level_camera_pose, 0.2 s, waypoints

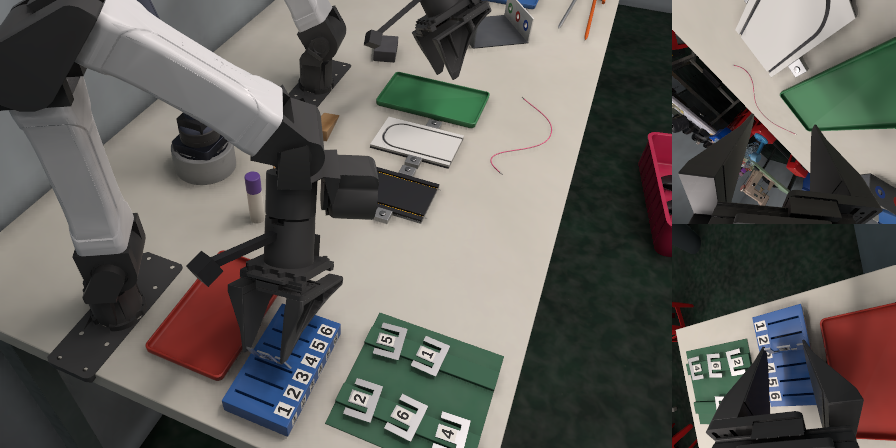R -79 577 389, -6 87 -49, -89 18 42, 47. L 187 543 928, 51 81 -27, -18 41 89, 75. Camera 639, 0 70 71, 100 0 0
R480644347494587451411518542047 L547636482551581473482541589075

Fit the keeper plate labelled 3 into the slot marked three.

R480645347494587451411518542037
